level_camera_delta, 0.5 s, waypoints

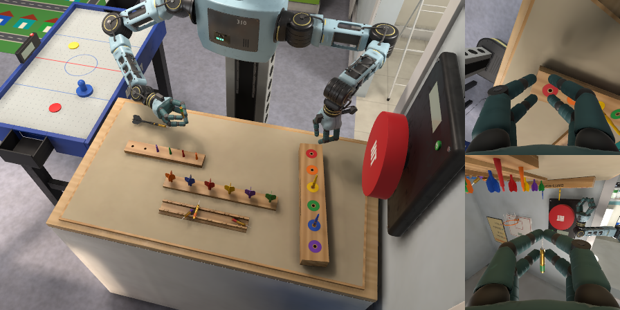R -178 999 878, 76 -8 -65, 65 0 76, 0, tips 19 -5 130, 19 8 130, -19 10 131, -19 -11 131. L 317 1019 816, 0 100 3, 26 3 -96, 16, tips 19 16 131, 19 -17 131, -19 -16 131, -19 16 131. Base. Camera 1142, 0 81 58, 100 0 0

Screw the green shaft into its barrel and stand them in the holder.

R500500500t500502499i500497499m500494498r500505498 L500500500500500500501t500500500i500500500m500500500r500500500 B500500382
